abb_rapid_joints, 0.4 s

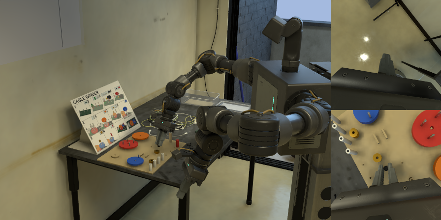R joints 88 71 -119 99 -35 0 -103, 501 -457 46, 33 27 -91, 63 -77 0, 13. L joints 104 47 -105 129 -77 -20 -9, 507 291 202, 42 0 -91, 0 -100 0, 0. Torso joints 710. Base. Camera 699 1454 925, -11 -93 -34, -99 12 0
T_ROB_R: MoveAbsJ [88.0,70.7,-118.9,99.3,-35.2,0.1,-103.2], vmax, fine, tool0;
T_ROB_R: g_MoveTo 12.9;
T_ROB_L: MoveAbsJ [103.6,46.7,-104.6,128.8,-76.9,-20.2,-9.2], vmax, fine, tool0;
T_ROB_L: g_MoveTo 0.0;
Set_torso [710.2];
Set_base [0.0,0.0,0.0];

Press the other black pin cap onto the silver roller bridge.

T_ROB_R: MoveAbsJ [91.0,81.2,-116.7,109.9,-40.2,-8.8,-91.1], vmax, fine, tool0;
T_ROB_R: g_MoveTo 0.0;
